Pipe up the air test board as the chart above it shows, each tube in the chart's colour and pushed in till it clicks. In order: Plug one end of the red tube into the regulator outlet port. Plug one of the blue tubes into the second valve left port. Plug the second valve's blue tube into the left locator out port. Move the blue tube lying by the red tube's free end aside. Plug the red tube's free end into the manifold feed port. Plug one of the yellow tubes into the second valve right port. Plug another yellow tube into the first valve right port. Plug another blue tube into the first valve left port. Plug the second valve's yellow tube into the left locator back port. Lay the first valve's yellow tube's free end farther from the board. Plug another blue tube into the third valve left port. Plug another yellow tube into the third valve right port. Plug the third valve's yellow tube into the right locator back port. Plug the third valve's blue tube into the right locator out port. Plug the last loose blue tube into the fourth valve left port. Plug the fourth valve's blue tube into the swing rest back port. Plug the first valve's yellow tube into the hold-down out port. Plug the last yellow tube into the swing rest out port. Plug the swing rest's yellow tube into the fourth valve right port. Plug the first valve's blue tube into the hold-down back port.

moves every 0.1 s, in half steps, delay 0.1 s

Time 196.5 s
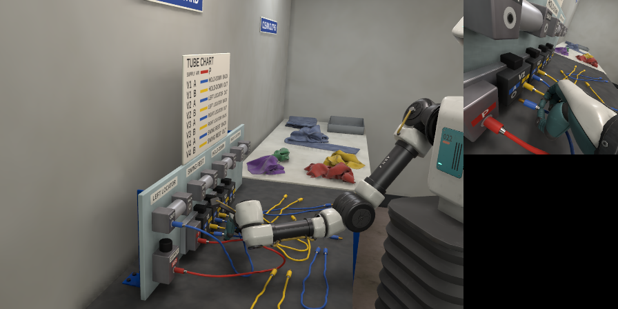C515 R500656556466590525518480596000t516538607i519552608m506545563r490543556l478542551e592617526

R502494495501516498500
R502492496501512498500
hold
R504496500500502500500
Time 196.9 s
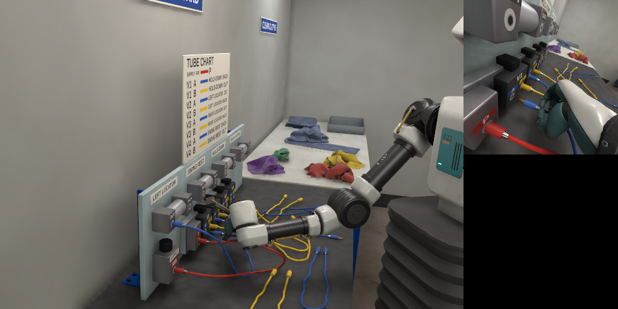C515 R500656556469591529525479594000t516538607i519552608m506545563r490543556l478542551e588614524

hold
R503496499
hold
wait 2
R491496500
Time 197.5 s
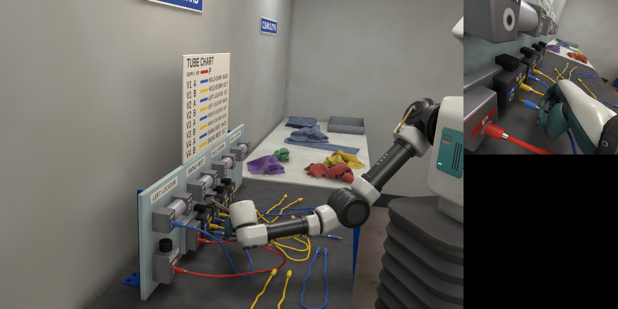C515 R500656556469591528526479594000t516538607i519552608m506545563r490543556l478542551e588614524

R483498503
R483496503
R490498502
R493496501
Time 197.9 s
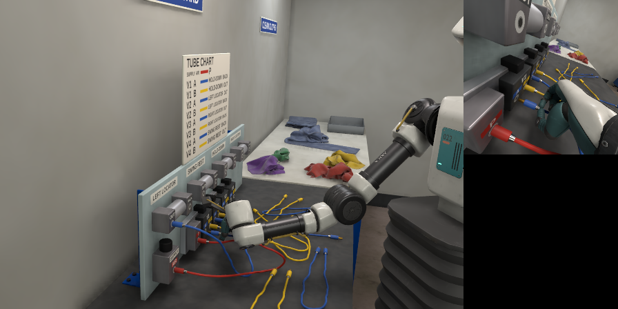C515 R496656557469591529526479594000t516538607i519552608m506545563r490543556l478542551e585611524

R493496501
R493496501
R493494501
R495496502
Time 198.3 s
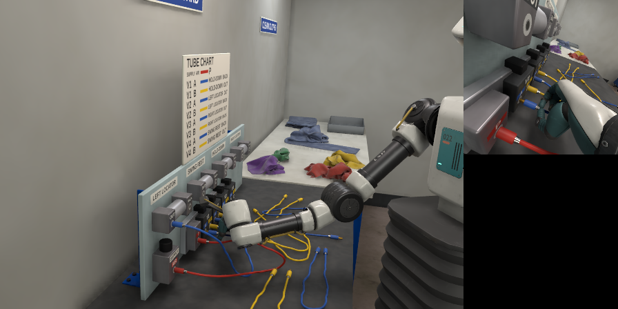C515 R495656557469591528526479594000t516538607i519552608m506545563r490543556l478542551e583609524

R496496500
R496496500
hold
hold
